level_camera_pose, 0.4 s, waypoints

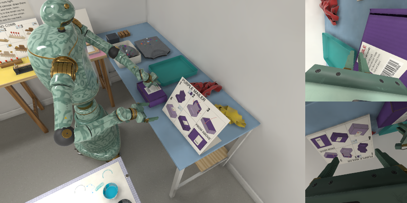R -4 864 671, 81 38 44, -47 -2 88, 110. L 44 965 1016, 59 74 32, -65 68 -34, 14. Base. Camera 1058, 0 76 65, 100 0 0
R499716418581538544453498588110 L511741504559574532435568466014 B500500500

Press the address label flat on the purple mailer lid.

R499716418581539544454497589110 L512744504560574532435568466015
